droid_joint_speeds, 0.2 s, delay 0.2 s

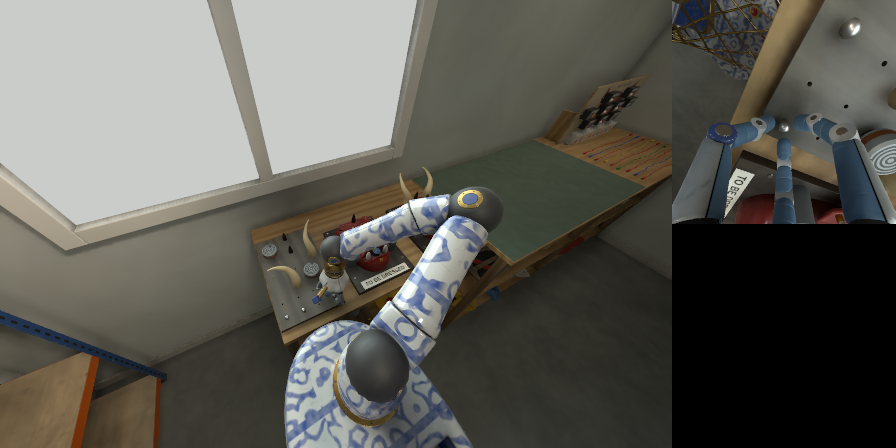R joints -103 -59 -105 144 -82 56 64, 327 -60 887, 1 0 -100, 100 -6 1, 26, tips 0 -21 147, 18 10 147, -18 10 147. Torso joints 586. Base. Camera 10 112 1611, 60 -34 -72, -49 -87 0

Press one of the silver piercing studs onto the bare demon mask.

[0.00, -0.05, 0.01, 0.00, -0.04, 0.04, 0.02, 0.93, 0.000, 0.016, 0.000, -0.014, -0.007, 0.001, 0.014, -0.009, 0.001, -0.001, 0.000, 0.000, 0.00]
